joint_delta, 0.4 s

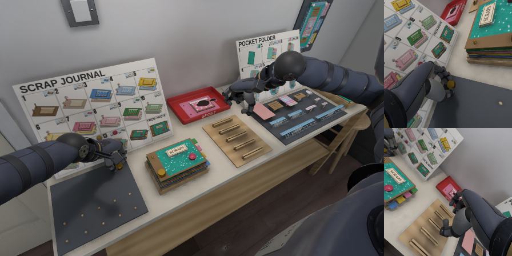R joints 77 63 -66 126 66 -78 46, 488 -215 173, 0 0 -100, 96 26 0, 24, tips 17 20 106, 17 74 108, 7 44 74, -10 40 66, -22 39 60. L joints 101 48 -125 97 96 -26 0, 570 189 20, -2 -1 -100, -71 70 1, 18, tips 15 -31 124, 24 -65 125, 7 -63 124, -10 -42 57, -22 -41 51. Torso joints 603. Base. Camera 106 206 598, 61 -39 -69, -50 -86 6

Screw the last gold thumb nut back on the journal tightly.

R500501500501500500500501i500500500m500500500r500500500l501500500 L510504503513468490549486t501494499i499504499m500502499r499499499l500500500 B500500500
